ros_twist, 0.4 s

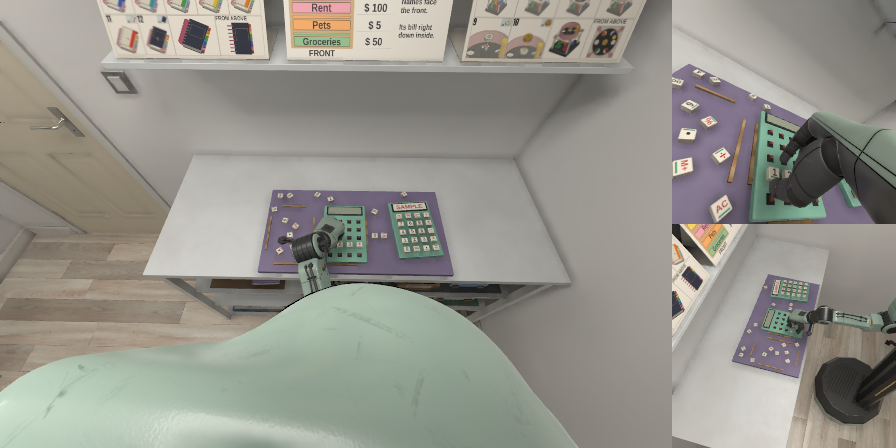R 503 185 934, 9 -1 -100, 99 -11 9, 16, tips 20 32 149, 21 80 150, 8 53 90, -14 48 80. Base. Camera 95 22 1754, 50 16 -85, 31 -95 0

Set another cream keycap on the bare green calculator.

twist: {linear: {x: -0.141, y: 0.103, z: -0.014}, angular: {x: 0.01, y: -0.01, z: -0.69}}
gripper: {position: 0.015}
thumb: {thumb_x: 0.000, thumb_y: 0.000, thumb_z: 0.000}
index: {index_x: 0.000, index_y: 0.000, index_z: 0.000}
middle: {middle_x: 0.000, middle_y: 0.000, middle_z: 0.000}
ring: {ring_x: 0.000, ring_y: 0.000, ring_z: 0.000}
cmd_vel: {linear: {x: 0.000, y: 0.000}, angular: {z: 0.000}}
